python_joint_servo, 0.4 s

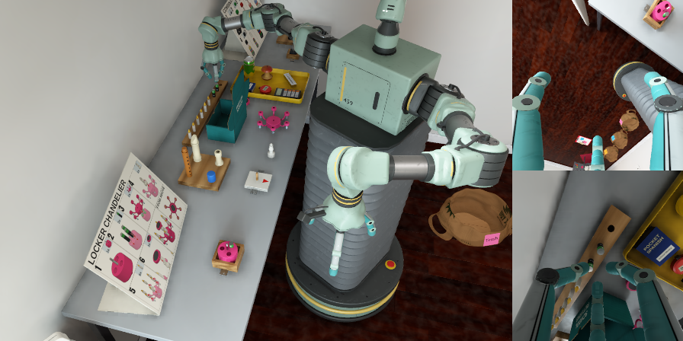R joints 106 119 -116 65 -119 91 -18, 47 -779 108, 0 1 -100, -49 87 0, 29, tips 0 -23 146, 20 11 147, -19 11 146. L joints 115 37 -103 78 -112 120 -91, 555 257 402, 0 0 -100, 0 -100 0, 142, tips 0 82 147, 71 -41 147, -71 -41 147. Torso joints 424. Base. Camera 1080 540 1236, -48 -50 -72, -70 71 -2
right.servo_j([1.857, 2.071, -2.026, 1.141, -2.077, 1.588, -0.308])
right.gripper.move(0.029)
right.move_thumb(0.000, -0.023, 0.146)
right.move_index(0.020, 0.011, 0.147)
right.move_middle(-0.019, 0.011, 0.146)
left.servo_j([2.012, 0.644, -1.792, 1.353, -1.952, 2.092, -1.592])
left.gripper.move(0.142)
left.move_thumb(0.000, 0.082, 0.147)
left.move_index(0.071, -0.041, 0.147)
left.move_middle(-0.071, -0.041, 0.147)
torso.move(0.424)
base.move(0.000, 0.000, 0.000)

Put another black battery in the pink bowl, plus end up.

right.servo_j([1.891, 2.052, -2.075, 1.028, -2.043, 1.555, -0.384])
right.move_thumb(0.000, -0.022, 0.146)
right.move_index(0.019, 0.011, 0.147)
left.servo_j([2.013, 0.645, -1.792, 1.353, -1.952, 2.092, -1.593])
